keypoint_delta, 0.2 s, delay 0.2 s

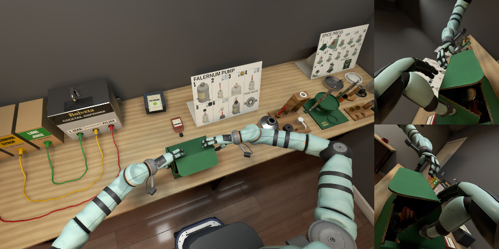R 140 768 332, -56 82 -11, -83 -55 4, 60, tips 13 3 104, 17 74 106, 3 76 105. L -14 741 261, 46 83 31, -65 55 -53, 70, tips 13 2 104, 18 -81 105, 3 -81 105. Base. Camera 1797, 4 86 51, 100 -5 0

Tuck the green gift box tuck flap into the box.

R477477498569514512533541503t500496500i500509500m500504500 L556471481432506502471536489t500500500i500500500m500500500 B500500500
